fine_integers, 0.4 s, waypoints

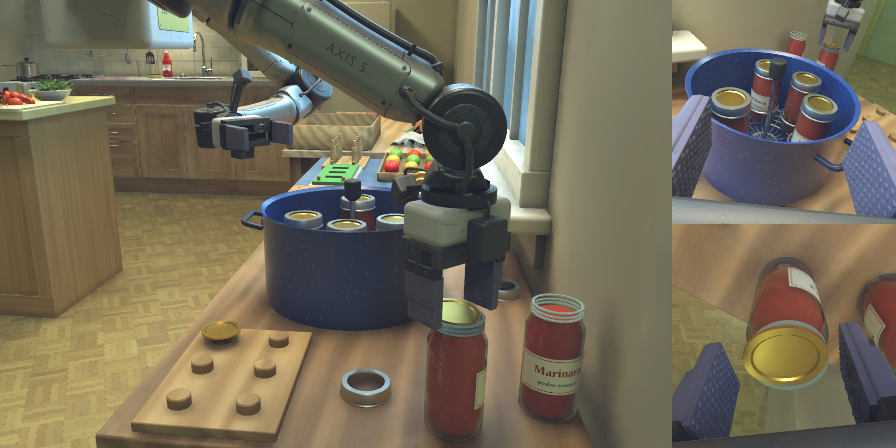R 509 -615 137, 1 0 -100, 82 58 0, 66. L 262 -104 229, 68 -73 0, -73 -68 0, 86. Base. Camera 401 -1168 378, -1 96 -28, 100 1 0
50925,-61519,13674,14405,27828,-6,6591,26214,-10350,22902,17383,-7522,17314,8578,0,0,0

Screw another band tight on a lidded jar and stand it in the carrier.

50902,-61518,13687,14408,27832,-11,4591,26183,-10330,22918,17383,-7522,17314,8578,3,11,0
